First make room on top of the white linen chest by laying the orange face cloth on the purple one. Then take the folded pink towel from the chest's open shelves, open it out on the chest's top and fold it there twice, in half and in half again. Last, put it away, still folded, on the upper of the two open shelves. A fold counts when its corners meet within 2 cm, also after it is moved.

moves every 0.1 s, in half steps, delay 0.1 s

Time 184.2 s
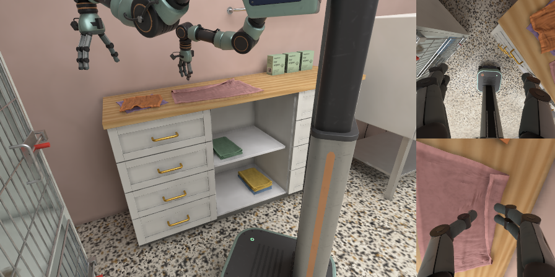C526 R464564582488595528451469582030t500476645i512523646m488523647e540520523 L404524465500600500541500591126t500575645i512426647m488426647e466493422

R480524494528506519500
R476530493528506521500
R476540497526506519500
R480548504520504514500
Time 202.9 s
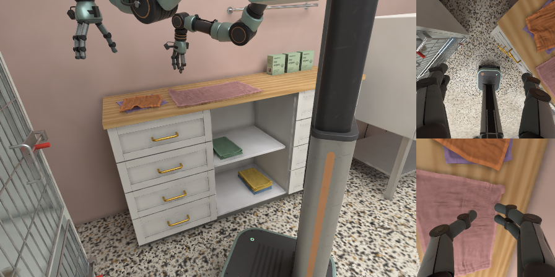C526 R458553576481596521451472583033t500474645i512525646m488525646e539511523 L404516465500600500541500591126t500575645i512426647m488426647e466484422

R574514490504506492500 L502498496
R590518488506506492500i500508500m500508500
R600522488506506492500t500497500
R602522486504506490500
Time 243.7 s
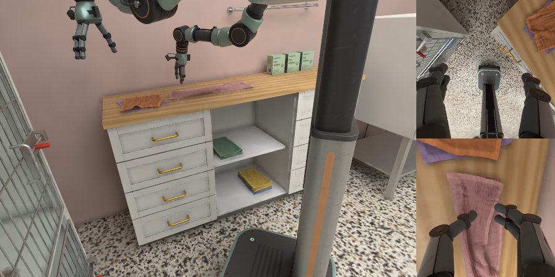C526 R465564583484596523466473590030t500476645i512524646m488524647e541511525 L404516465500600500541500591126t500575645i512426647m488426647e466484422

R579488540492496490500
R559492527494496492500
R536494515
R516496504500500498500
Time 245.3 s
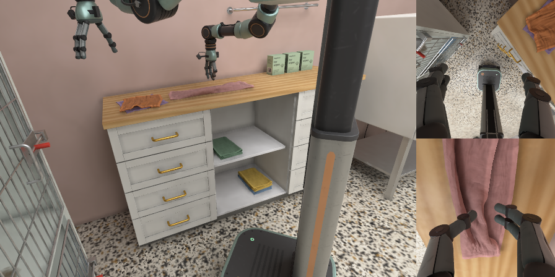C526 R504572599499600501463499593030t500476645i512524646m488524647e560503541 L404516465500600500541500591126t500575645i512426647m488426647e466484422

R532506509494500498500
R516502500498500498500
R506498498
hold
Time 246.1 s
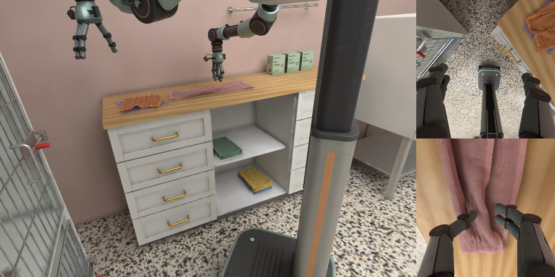C526 R511576601501600497464503593030t500476645i512524646m488524647e560502542 L404516465500600500541500591126t500575645i512426647m488426647e466484422

R516524500
R518526500504500502500
R516524500
R516522498504500500500
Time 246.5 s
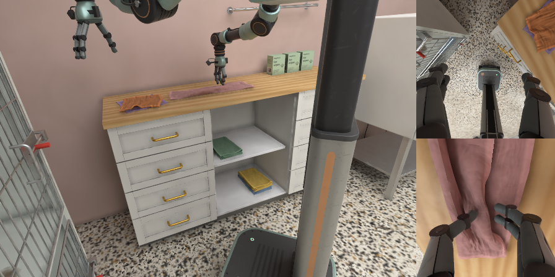C526 R514582602500600499464501593030t500476645i512524646m488524647e562503541 L404516465500600500541500591126t500575645i512426647m488426647e466484422

R512516498
hold
hold
hold
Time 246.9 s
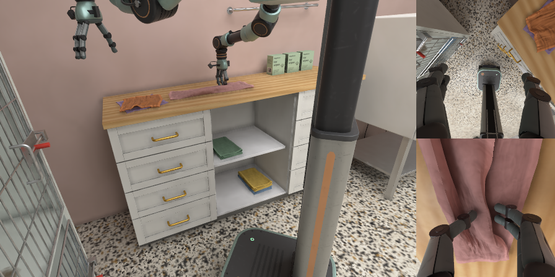C526 R516584602501600500464500593030t500476645i512524646m488524647e562503541 L404516465500600500541500591126t500575645i512426647m488426647e466484422

hold
R502498496
R502496496
hold
R502496496
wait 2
Rt500503500i500496500m500496500
Rt500504500i500495500m500495500
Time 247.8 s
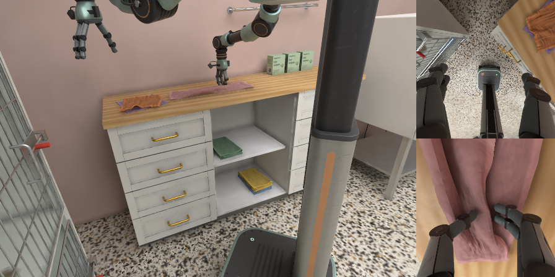C526 R516584602501600500464500593030t500476645i512523646m488523647e562503541 L404516465500600500541500591126t500575645i512426647m488426647e466484422

Rm500495500
Rt500504500i500495500m500495500
Rt500504500i500495500m500495500
Ri500495500m500495500
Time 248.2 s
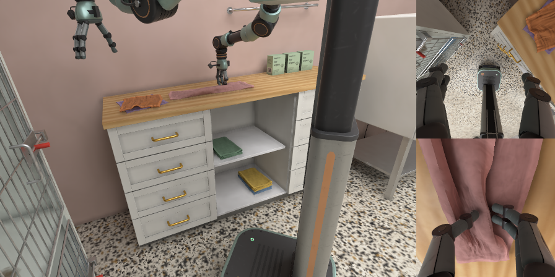C526 R516584602501600500464500593019t500481645i512518646m488517647e562503541 L404516465500600500541500591126t500575645i512426647m488426647e466484422

Rt500504501i500495500m500495500
Rt500504501i500495500m500495500
Rt500504500i500495500m500495500
Rt500506500i500495500m500495500
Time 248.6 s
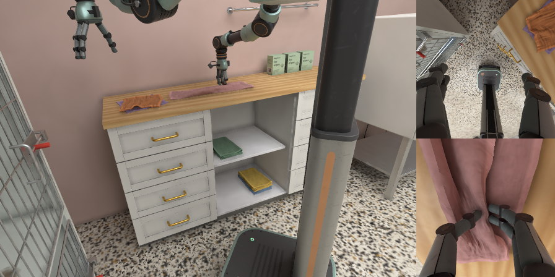C526 R516584602501600500464500593008t500486646i512511647m488511647e562503541 L404516465500600500541500591126t500575645i512426647m488426647e466484422

Rt500506500i500495500m500495500
Rt500506500i500495500m500494500
Rt500507499i500494500m500493499
Rt500503499i500493499m500492499
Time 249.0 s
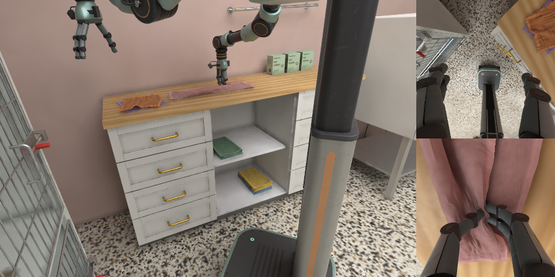C526 R516584602501600500464500593002t500489647i512508648m488509648e562503541 L404516465500600500541500591126t500575645i512426647m488426647e466484422

Ri500492499m500492499
Rt500515493i500489495m500488494
Rt500527486i500481490m500480489
Rt500536478i500475485m500474484
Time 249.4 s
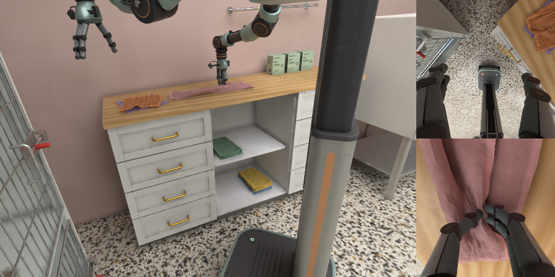C526 R516584602501600500464500593000t500489647i512505648m488506648e562503541 L404516465500600500541500591126t500575645i512426647m488426647e466484422

Rt500534479
hold
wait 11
R500494498504500502500
R500490498508500502500
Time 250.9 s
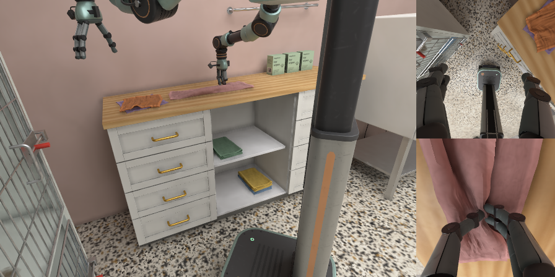C526 R516584602500600501464499593000t500490647i512505648m488505648e563504541 L404516465500600500541500591126t500575645i512426647m488426647e466484422

R502486500516500504500
R500480502524500507500
R500478502528500507500
R500476504532500507500
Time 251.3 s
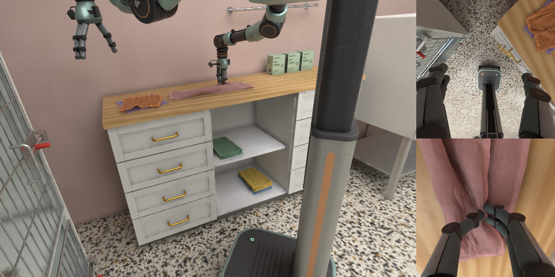C526 R515581603496599516464484592000t500491646i512505648m488505648e573505539 L404516465500600500541500591126t500575645i512426647m488426647e466484422

R500476504530500507500
R498478502526500507500
R498484500518500506500
R498490500512500504500
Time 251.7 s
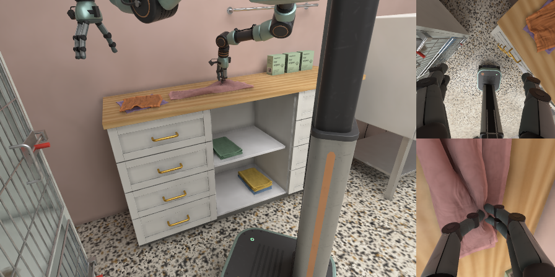C526 R515577605492594534466465587000t500491646i512505648m488506648e582506537 L404516465500600500541500591126t500575645i512426647m488426647e466484422

hold
hold
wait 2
R502496496506500502500
R502496496510500504500
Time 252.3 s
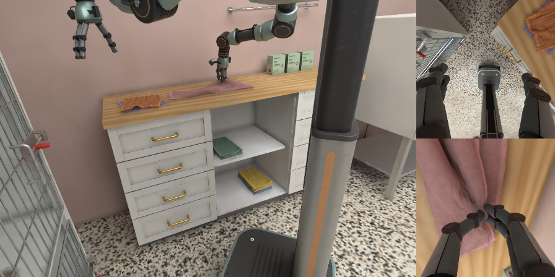C526 R514577605491593537466463586000t500491646i512505648m488506648e583506536 L404516465500600500541500591126t500575645i512426647m488426647e466484422

R504498498518500506500
R502498500526500509500
R502500500532500511500
R500500500536498513500
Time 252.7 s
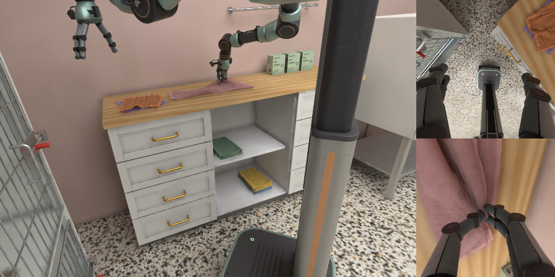C526 R514577606485584553469445578000t500491646i512505648m488506648e588507533 L404516465500600500541500591126t500575645i512426647m488426647e466484422

R500500502536498513500
R502502504536500513500
R502506506530500513500
R504514508526498511500
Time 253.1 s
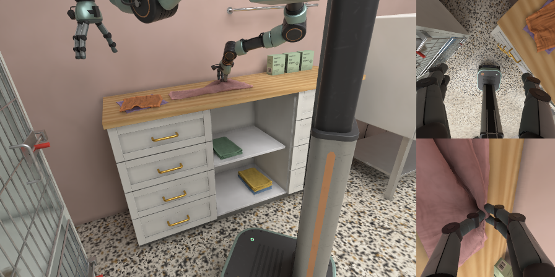C526 R514577608478566571475425562000t500492646i512505648m488506648e591512526 L404516465500600500541500591126t500575645i512426647m488426647e466484422

R506518508518498506500
R506522504512500502500
R504512502
hold
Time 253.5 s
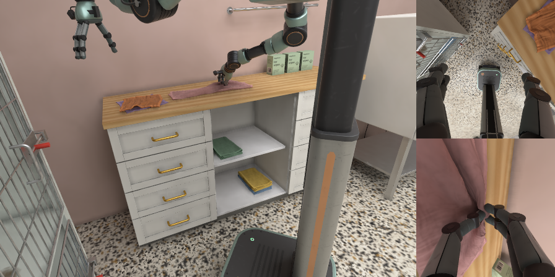C526 R515582609475559577476419554000t500492646i512505648m488506648e589515522 L404516465500600500541500591126t500575645i512426647m488426647e466484422

hold
hold
R502494498t500530481i500476486m500475486
R502492498t500520488i500486491m500485491
R500490498t500500497i500504497m500504497
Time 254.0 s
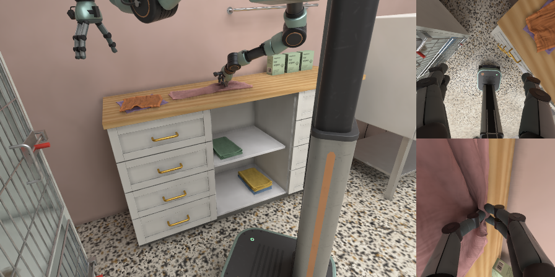C526 R515581609475559577477419554000t500492646i512505648m488506648e590515522 L404516465500600500541500591126t500575645i512426647m488426647e466484422

R500488500t500486500i500515499m500515499
R500488500t500484501i500517500m500516500
R502488500t500484501i500514500m500514500
R502486498t500494500i500506500m500506500
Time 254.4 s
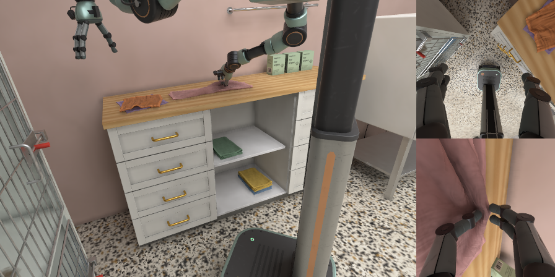C526 R515579610475559577477419554024t500479646i512520646m488520647e590514523 L404516465500600500541500591126t500575645i512426647m488426647e466484422

R500484498498500500500t500499500i500501500m500501500
R498476496494500498500t500502500m500499500
R496462496488500496500
R492454494480502494500m500499500
